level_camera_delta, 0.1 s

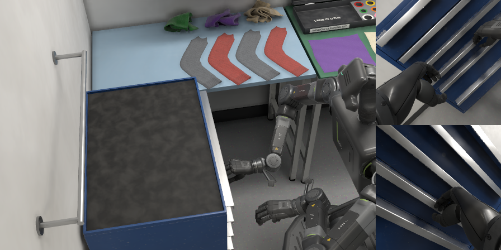R 47 1654 1268, -74 67 -10, -67 -74 -9, 12, tips 15 33 125, 21 60 125, 4 58 124, -13 61 122, -27 64 109. L 201 1574 1025, -34 94 4, 93 34 -12, 44, tips 15 -17 124, 21 -77 125, 4 -76 125, -13 -77 122, -28 -79 109. Base. Camera 2286, -4 72 70, 100 6 0

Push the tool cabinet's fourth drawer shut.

R494500500500500500502t500500500i500500500m500503501r500501500l500501500 L500500500500500500499t500500500i500500500m500500500r500501500l500500500 B500500500
